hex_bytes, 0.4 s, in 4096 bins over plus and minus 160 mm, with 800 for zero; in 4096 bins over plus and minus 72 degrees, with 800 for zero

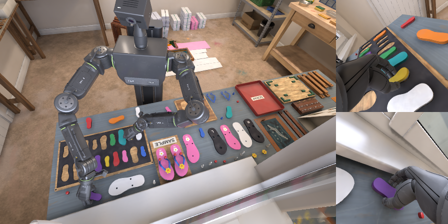R -333 920 130, 0 100 0, -18 0 -98, 34, tips 13 16 104, 20 62 106, 6 62 105, -8 34 55, -18 33 50. L -187 908 466, -4 99 13, 94 0 33, 16, tips 13 -25 105, 20 -53 105, 5 -54 105, -9 -34 53, -18 -33 48. Base. Camera 1678, 4 81 59, 100 -5 0

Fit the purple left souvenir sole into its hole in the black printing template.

800800800800800800D3E8018098018007B68007FA7F08028008008008008008007F780081D804752801D858078138018008008008008008008008008007FD8007F3800800800
